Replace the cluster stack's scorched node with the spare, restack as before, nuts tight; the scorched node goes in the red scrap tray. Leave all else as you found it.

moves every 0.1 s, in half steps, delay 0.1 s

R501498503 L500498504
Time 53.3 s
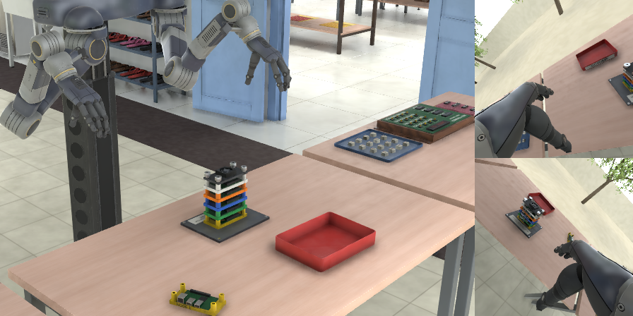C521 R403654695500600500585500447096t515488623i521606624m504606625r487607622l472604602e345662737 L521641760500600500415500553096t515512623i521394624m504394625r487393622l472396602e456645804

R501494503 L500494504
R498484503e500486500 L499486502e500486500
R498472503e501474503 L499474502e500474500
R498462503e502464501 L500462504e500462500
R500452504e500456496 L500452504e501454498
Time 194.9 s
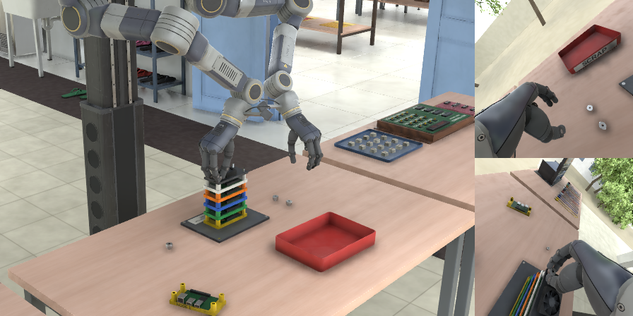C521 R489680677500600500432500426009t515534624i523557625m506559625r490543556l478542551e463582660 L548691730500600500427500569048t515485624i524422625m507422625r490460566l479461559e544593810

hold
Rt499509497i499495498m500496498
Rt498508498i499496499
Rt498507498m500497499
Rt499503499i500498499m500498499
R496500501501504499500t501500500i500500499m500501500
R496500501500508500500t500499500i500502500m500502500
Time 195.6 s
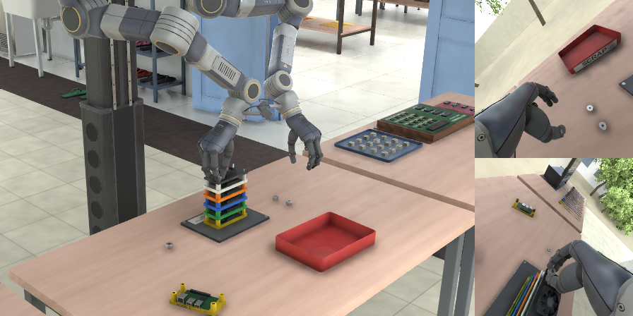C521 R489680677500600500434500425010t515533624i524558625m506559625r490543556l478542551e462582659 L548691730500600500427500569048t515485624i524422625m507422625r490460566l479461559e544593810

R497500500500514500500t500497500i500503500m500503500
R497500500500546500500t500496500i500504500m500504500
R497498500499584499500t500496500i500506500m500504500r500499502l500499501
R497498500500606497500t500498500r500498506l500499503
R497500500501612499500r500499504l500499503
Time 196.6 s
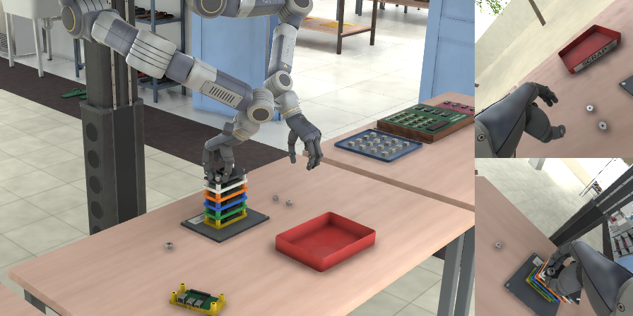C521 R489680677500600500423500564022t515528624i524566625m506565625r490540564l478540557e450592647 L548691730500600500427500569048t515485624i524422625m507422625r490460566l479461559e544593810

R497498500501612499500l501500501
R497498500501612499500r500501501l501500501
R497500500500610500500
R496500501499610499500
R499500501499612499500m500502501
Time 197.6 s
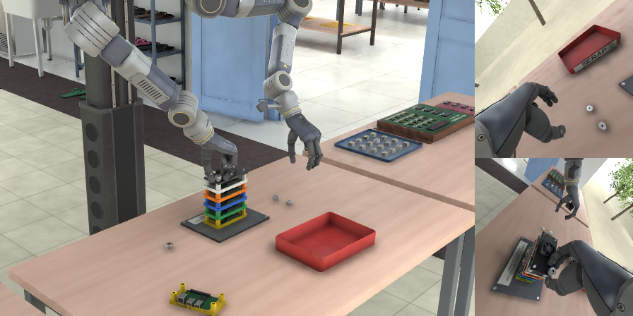C521 R488681678499600500581501558023t515528624i524566625m507566626r490540566l479539559e421576632 L548691730500600500427500569048t515485624i524422625m507422625r490460566l479461559e544593810

R501496501500522497500e539466520
R500498500500518497500m500499500e515490507
R499500499500516500500e508500503
R496500499499516501500e504502501
R499500501500516500500
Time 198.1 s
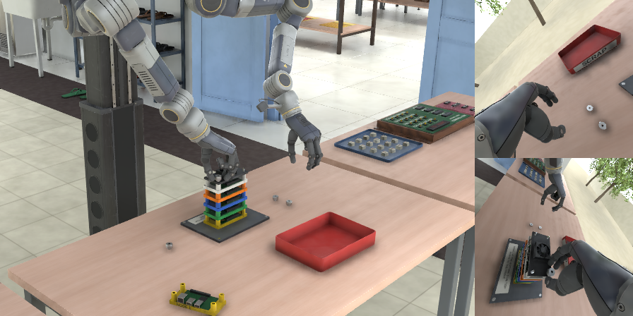C521 R489680677500600500594500535022t515528624i524565625m507565625r490540566l479539559e431566637 L548691730500600500427500569048t515485624i524422625m507422625r490460566l479461559e544593810

R499500501500516500500
R499500501500516500500e508502503
R499498501500516500500
R496498501500516500500
R497500500500516500500e503504500
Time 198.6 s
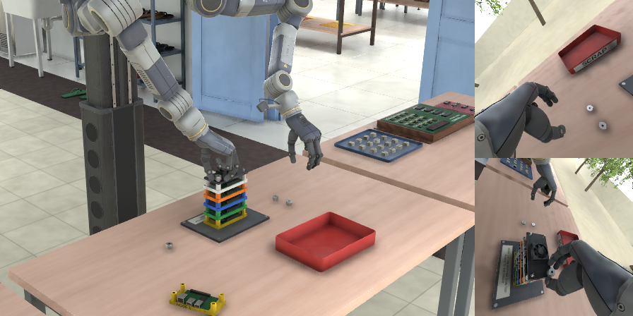C521 R489680677500600500598500522022t515528624i524565625m506565625r490540566l479539559e433566638 L548691730500600500427500569048t515485624i524422625m507422625r490460566l479461559e544593810

R499500501500516500500
R499498501499518499500
R500498500500544497500e494530491
R500498500501580499500e480576480
R494500500501602501500
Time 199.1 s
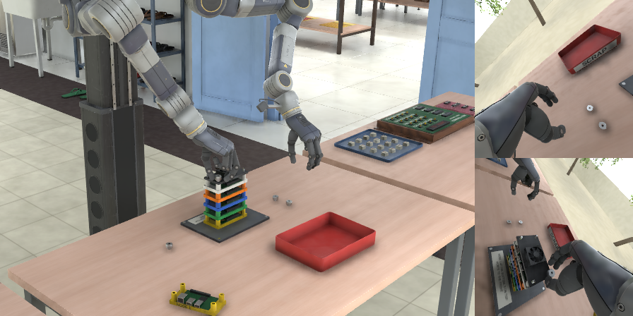C521 R489680677501600500599499489023t515528625i524565625m507565625r490540566l479539559e433569637 L548691730500600500427500569048t515485624i524422625m507422625r490460566l479461559e544593810

R494500500500610503500
R499500501499612501500e549592528
R500500503499612499500e553584538
R499500501499612499500
R499500501500610500500e545564546
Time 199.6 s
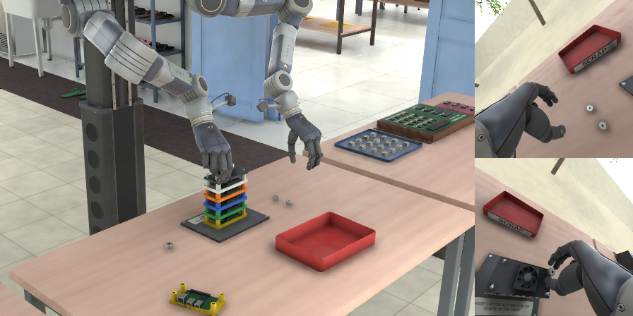C521 R489680677500600500542500409022t515528625i524565625m507565625r490540566l479539559e440593641 L548691730500600500427500569048t515485624i524422625m507422625r490460566l479461559e544593810

R496500501500580500500
R497498500497534500500
hold
R499500499500500500500
hold
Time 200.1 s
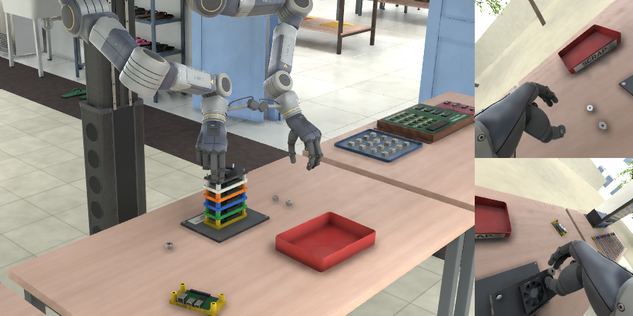C521 R488680678500600500496500400022t515528625i524565625m507565625r490540566l479539559e446603647 L548691730500600500427500569048t515485624i524422625m507422625r490460566l479461559e544593810

hold
hold
R499498501t500506500i500496500m500495500
R499498501500498500500
R497498500t500505500i500495500m500494500
R497498500499496499500t500503500i500495500m500494500
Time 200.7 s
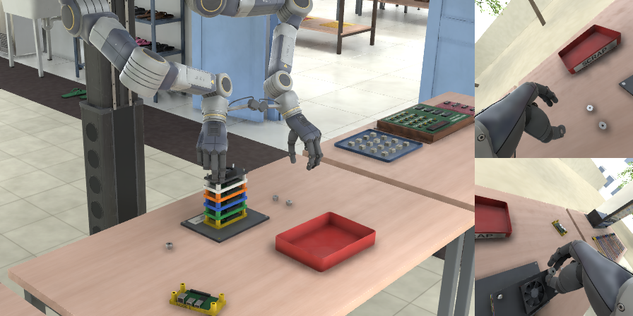C521 R489680678500600500497500400014t515532625i524562625m507561626r490540566l479539559e446603647 L548691730500600500427500569048t515485624i524422625m507422625r490460566l479461559e544593810

Rt500500499i500495500m500499499e503490497
R497500500501494499500i500495500
R497500500501490499500t500502499i500498500m500498499
R497498500500480500500t501507499i499499499m500494499
R497498500500444500500t501512497i499497498m499493498r500500497l500500497e485464479
